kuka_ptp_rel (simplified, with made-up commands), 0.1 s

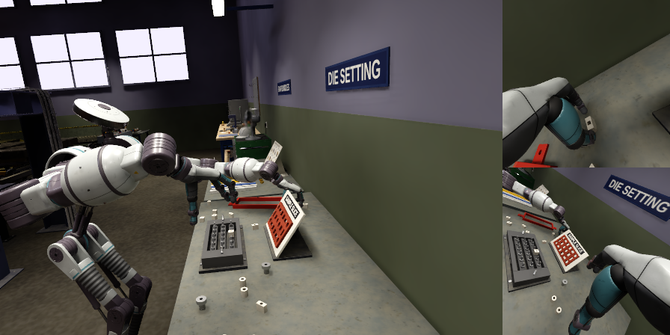R joints 122 69 -78 74 123 -73 -49, 777 -509 1183, 12 16 -98, 58 79 20, 119, tips 21 -14 152, 30 130 154, 6 130 155. L joints 96 33 -66 68 38 -69 55, 988 269 893, 3 1 -100, -94 -33 -3, 25, tips 21 -26 153, 22 -90 155, 8 -54 93. Torso joints 431. Base. Camera 1060 -1370 1497, -17 96 -22, 98 16 -8

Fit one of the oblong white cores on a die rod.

R: PTP_REL {A1 0.00, A2 0.06, A3 0.01, A4 0.08, A5 0.00, A6 0.01, A7 0.03}
L: PTP_REL {A1 -0.34, A2 -0.10, A3 0.02, A4 -0.29, A5 -0.23, A6 0.42, A7 0.03}
L: GRIP(18.5)
L: SET_index({index_x 0.1, index_y 2.3, index_z 0.1})
